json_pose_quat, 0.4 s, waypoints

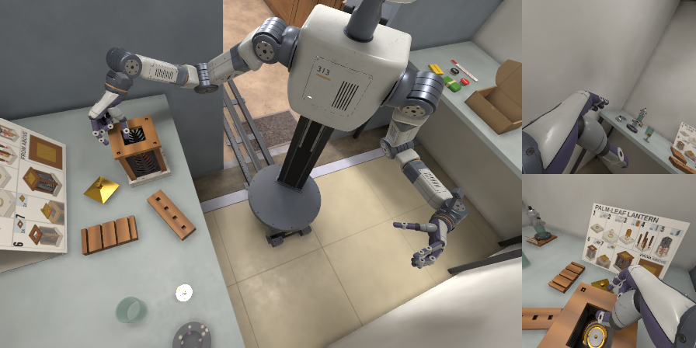R 460 -555 184, 31 39 -87, 76 -65 -2, 28, tips 16 17 125, 15 75 126, 6 44 64, -10 42 57, -22 41 51. L 384 360 177, 43 -88 -19, -85 -34 -40, 96, tips 15 12 123, 21 -106 124, 4 -106 125, -13 -107 122, -28 -104 102. Base. Camera 783 -21 855, -52 -10 -85, -38 92 12
{"right": {"position": [0.460, -0.555, 0.184], "rotation": [0.116, -0.877, -0.403, -0.232], "gripper": 0.028, "thumb": [0.016, 0.017, 0.125], "index": [0.015, 0.075, 0.126], "middle": [0.006, 0.044, 0.064], "ring": [-0.010, 0.042, 0.057], "little": [-0.022, 0.041, 0.051]}, "left": {"position": [0.384, 0.360, 0.177], "rotation": [0.217, 0.558, -0.534, 0.597], "gripper": 0.096, "thumb": [0.015, 0.012, 0.123], "index": [0.021, -0.106, 0.124], "middle": [0.004, -0.106, 0.125], "ring": [-0.013, -0.107, 0.122], "little": [-0.028, -0.104, 0.102]}, "base": [0.000, 0.000, 0.000]}

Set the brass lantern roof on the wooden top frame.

{"right": {"position": [0.460, -0.555, 0.196], "gripper": 0.031, "thumb": [0.015, 0.015, 0.125], "index": [0.015, 0.078, 0.125], "middle": [0.006, 0.043, 0.074], "ring": [-0.010, 0.040, 0.064], "little": [-0.021, 0.039, 0.058]}}
